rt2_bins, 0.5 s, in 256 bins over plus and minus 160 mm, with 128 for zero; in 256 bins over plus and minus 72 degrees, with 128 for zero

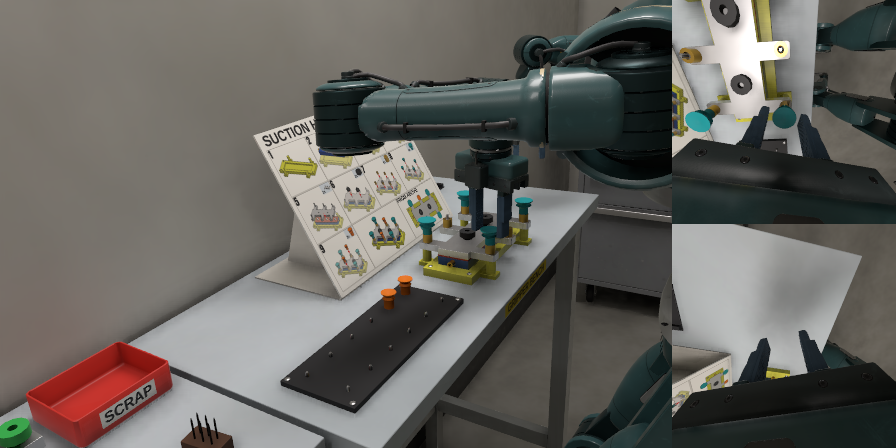R 357 -362 122, 0 1 -100, -91 -41 0, 41. L 296 -2 92, 0 0 -100, -96 28 0, 41. Base. Camera -67 893 468, 57 -75 -35, -81 -58 -8

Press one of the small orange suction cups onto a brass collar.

0 128 128 128 128 128 128 159 165 181 124 128 128 128 169 128 128 128
